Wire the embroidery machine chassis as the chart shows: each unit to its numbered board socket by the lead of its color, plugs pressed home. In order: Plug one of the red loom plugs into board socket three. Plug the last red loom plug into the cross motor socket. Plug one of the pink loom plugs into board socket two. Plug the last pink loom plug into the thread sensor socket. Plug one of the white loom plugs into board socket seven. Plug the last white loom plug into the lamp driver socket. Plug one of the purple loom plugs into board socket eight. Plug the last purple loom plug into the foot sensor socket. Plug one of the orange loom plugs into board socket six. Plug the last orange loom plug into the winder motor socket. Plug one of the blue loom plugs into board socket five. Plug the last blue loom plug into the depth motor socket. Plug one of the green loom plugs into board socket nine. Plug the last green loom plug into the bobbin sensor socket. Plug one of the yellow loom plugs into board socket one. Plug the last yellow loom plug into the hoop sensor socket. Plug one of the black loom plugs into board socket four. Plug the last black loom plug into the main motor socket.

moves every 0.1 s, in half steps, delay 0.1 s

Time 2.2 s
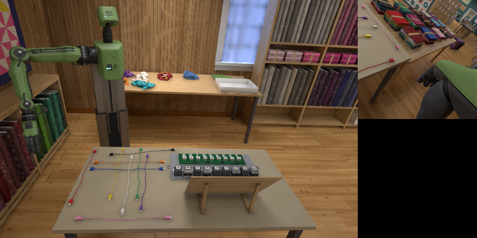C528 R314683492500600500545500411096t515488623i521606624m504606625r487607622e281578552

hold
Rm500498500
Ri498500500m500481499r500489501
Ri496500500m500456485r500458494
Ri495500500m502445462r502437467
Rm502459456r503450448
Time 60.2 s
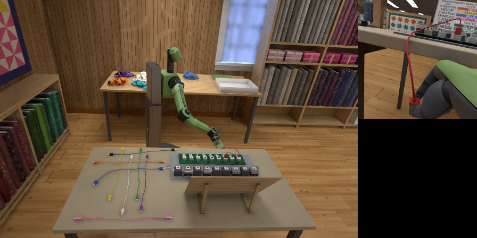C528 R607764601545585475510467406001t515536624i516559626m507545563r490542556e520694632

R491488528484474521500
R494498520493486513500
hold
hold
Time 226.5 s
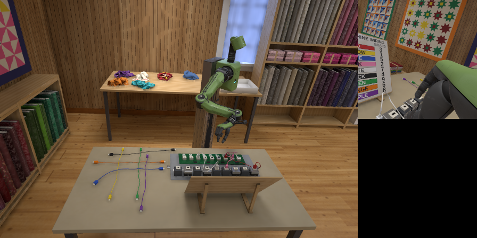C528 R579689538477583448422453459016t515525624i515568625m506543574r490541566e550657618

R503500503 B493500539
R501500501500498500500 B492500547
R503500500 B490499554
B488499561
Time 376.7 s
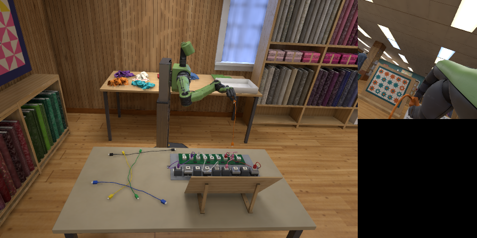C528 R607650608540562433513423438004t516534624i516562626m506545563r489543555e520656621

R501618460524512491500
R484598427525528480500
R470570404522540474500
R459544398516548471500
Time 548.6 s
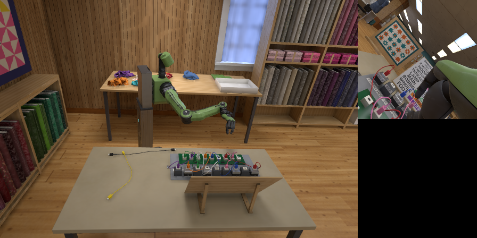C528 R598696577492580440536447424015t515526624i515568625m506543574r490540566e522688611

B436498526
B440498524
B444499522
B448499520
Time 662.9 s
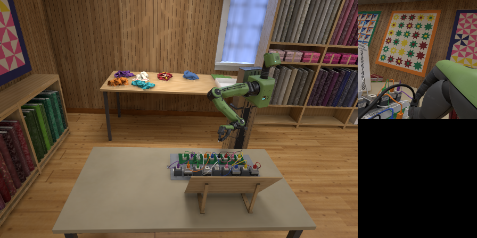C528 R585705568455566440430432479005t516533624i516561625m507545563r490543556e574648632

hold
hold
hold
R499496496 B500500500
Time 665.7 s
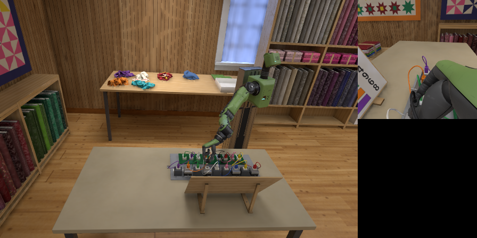C528 R557711512495581442400493499005t516533624i516561625m507545563r490543556e600683614

R500524500499498499500
hold
hold
hold
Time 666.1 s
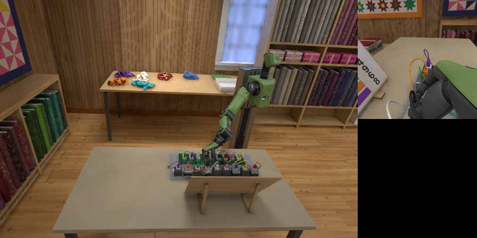C528 R557716512496581441400494498005t516533624i516561625m507545563r490543556e601684613

R500502500501502499500t501513496i502486495
R500506500503502494500t501516495i502484494
R501508499
R501510501
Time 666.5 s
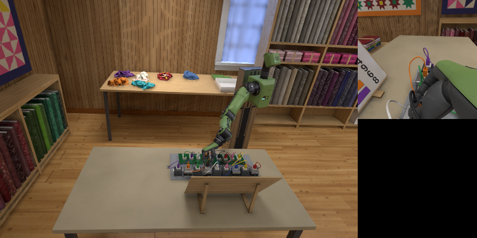C528 R557717512497582443400496499005t515533624i516560625m507545563r490543556e602683612

R503506503
R504502504
R505502506501502501500
R507502507
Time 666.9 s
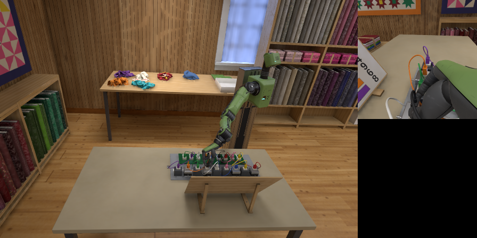C528 R558717512497582443400496499005t515533624i516560625m507545563r490543556e602684613

R505502506
R504500504
R501500504
R499502501500500500500
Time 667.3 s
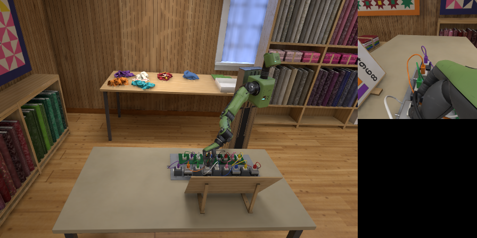C528 R558718514496582443400495500005t515533624i516560625m507545563r490543556e601685614

R497502497
R497504494500498500500
R497506494500496500500
R497508497
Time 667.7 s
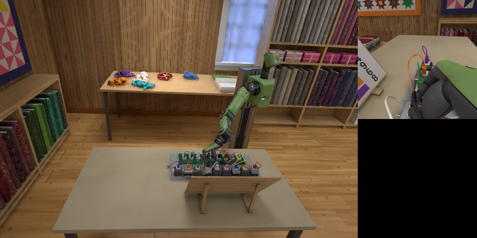C528 R558718513497582443400495498005t516533624i516560625m507545563r490543556e602685613

R499508499501498501500
R499510499501498501500
hold
hold
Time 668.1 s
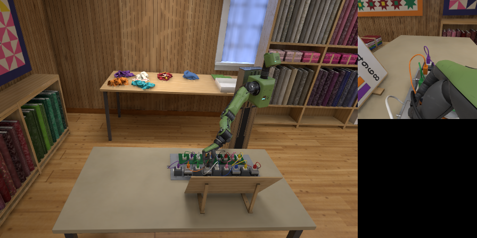C528 R558718512497582443400494497005t516533624i516560625m507545563r490543556e602685613

hold
R497512500501498501500t502524491i504476490r500500501
R497516500t503531486i506470485
R497518500500496503500i505469485
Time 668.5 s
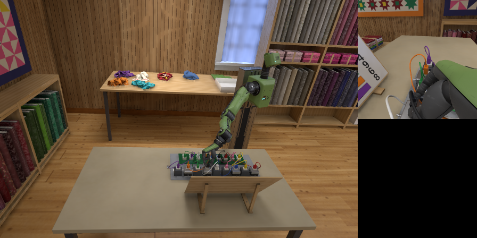C528 R558719512497582443400494496004t517533624i519559625m507545563r490543556e602685613

R496520501i502470484
R496522501503496503500t503531486r500500499
R497526500503496503500
R497528500503496503500
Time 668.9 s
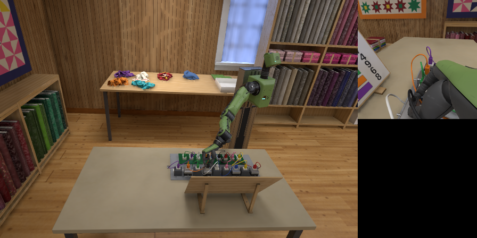C528 R558719512497581442401491493004t517534624i517560625m507545563r490543556e601685614

R496530501
R496528501
R497524500503500500500
hold
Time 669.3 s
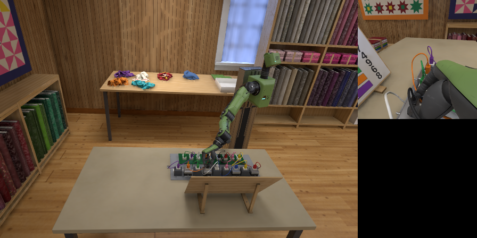C528 R558720512497581442401490491003t518534624i517560625m507545563r490543555e601686614

hold
R497512500503504497500t500528488i504471486r500500501
R497502500503510494500t499515495i502484494m500498503r500499505
R497502500t498499500i499501499m499500506r500498508
Rt498493500i498507500m499499507r500500507
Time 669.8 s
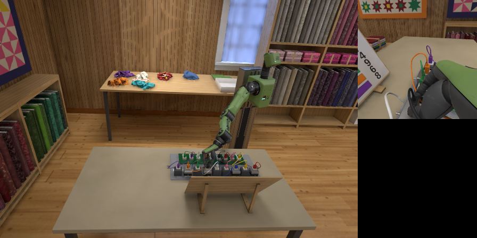C528 R558720512497582442400493494004t517533624i517560625m507544564r490542557e602686614

Rt498493500i498507500m500500505r500499505
Rt498493501m500500502r500499503
R500498500500500500500t499498501m500500502
R501494504500502500500i500499500m500500502
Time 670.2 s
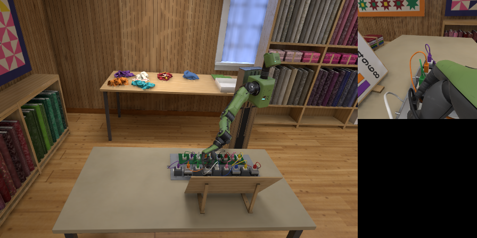C528 R557721512497582443400493495014t515526624i515567625m506543571r490541565e602686614

R502488520510506502500i500499500m500500502
R502478537520510503500m500500502
R504452554524516505500m500500502
R507424565525520506500t500496499i500504500
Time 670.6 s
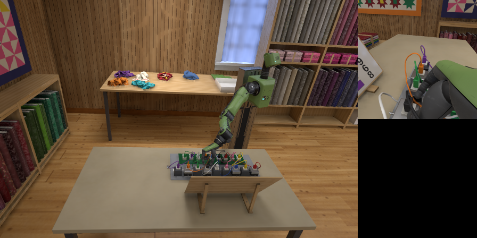C528 R557718517494586449400492499014t515526625i515567625m506543573r490540566e600685615

R507398565521518508500t500492499i500508500
R505386561517514506500
R498382559512510510500t501496500
R488388560512504519500
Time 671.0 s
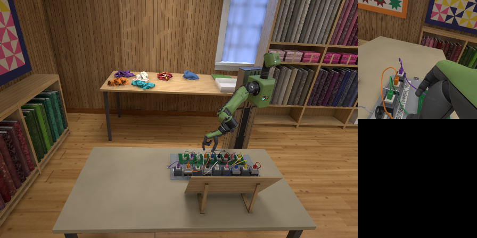C528 R558698531483592464401486510024t514520624i515574625m506543574r490540566e595681617

R480414569520496530500
R477442571530490541500
R483460563535486544500
R494468552537484542500
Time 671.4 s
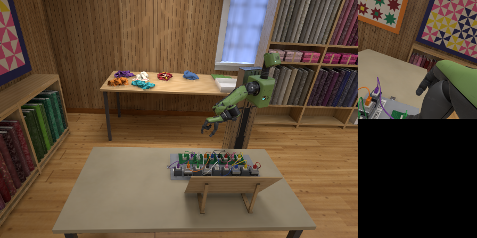C528 R554679545464590476407464505026t515519624i515575625m506543574r490540566e584673624

R506474544536484541500
R514478536536484538500
R518484527532484531500
R518490519525488523500
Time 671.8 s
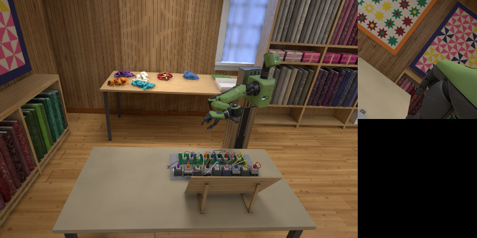C528 R553673556439579493423439481026t515519624i515575625m506543574r490540566e576665632

R511496509512494513500
R503498503504498504500
R500500500
hold
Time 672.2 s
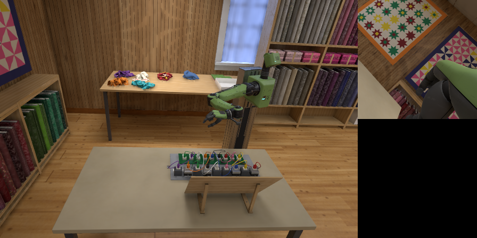C528 R555671559430571498433433469026t515519624i515575625m506543574r490540566e574660634

hold
hold
hold
hold
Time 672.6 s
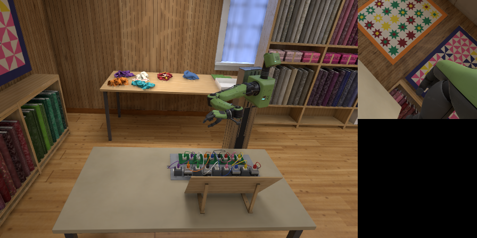C528 R555671559430572498432433469026t515519624i515575625m506543574r490540566e574660634

hold
hold
hold
hold
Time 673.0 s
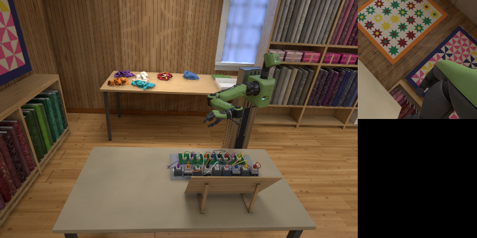C528 R555671559430572498432433469026t515519624i515575625m506543574r490540566e574660634

done
